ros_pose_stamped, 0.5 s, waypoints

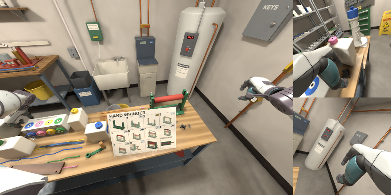R 654 -466 356, 45 -12 -88, 85 -23 47, 23, tips 22 28 153, 22 89 155, 9 54 92. L 394 997 69, 9 18 -98, 90 -43 0, 33, tips 21 -21 153, 22 -95 154, 8 -54 93. Base. Camera 142 13 728, 71 12 -69, 16 -99 0
right_pose: {position: {x: 0.6537, y: -0.4659, z: 0.3556}, orientation: {x: 0.769, y: 0.592, z: 0.148, w: 0.190}}
right_gripper: {position: 0.0232}
right_thumb: {thumb_x: 0.0219, thumb_y: 0.0278, thumb_z: 0.1529}
right_index: {index_x: 0.0225, index_y: 0.0886, index_z: 0.1547}
right_middle: {middle_x: 0.0087, middle_y: 0.0542, middle_z: 0.0925}
left_pose: {position: {x: 0.3942, y: 0.9971, z: 0.0688}, orientation: {x: -0.841, y: -0.532, z: -0.085, w: 0.052}}
left_gripper: {position: 0.0328}
left_thumb: {thumb_x: 0.0214, thumb_y: -0.0213, thumb_z: 0.1531}
left_index: {index_x: 0.0218, index_y: -0.0947, index_z: 0.1544}
left_middle: {middle_x: 0.0084, middle_y: -0.0543, middle_z: 0.0929}
base: {forward: 0.0000, left: 0.0000, turn_left: 0.000}

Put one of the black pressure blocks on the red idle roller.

right_pose: {position: {x: 0.6539, y: -0.4663, z: 0.3551}, orientation: {x: 0.769, y: 0.592, z: 0.148, w: 0.190}}
right_gripper: {position: 0.0236}
right_thumb: {thumb_x: 0.0217, thumb_y: 0.0280, thumb_z: 0.1529}
right_index: {index_x: 0.0227, index_y: 0.0884, index_z: 0.1547}
right_middle: {middle_x: 0.0087, middle_y: 0.0547, middle_z: 0.0922}
left_pose: {position: {x: 0.3915, y: 1.0061, z: 0.0402}, orientation: {x: -0.839, y: -0.535, z: -0.084, w: 0.053}}
left_gripper: {position: 0.0330}
left_thumb: {thumb_x: 0.0214, thumb_y: -0.0224, thumb_z: 0.1531}
left_index: {index_x: 0.0218, index_y: -0.0937, index_z: 0.1544}
left_middle: {middle_x: 0.0084, middle_y: -0.0537, middle_z: 0.0931}
base: {forward: -0.0001, left: 0.0001, turn_left: 0.000}
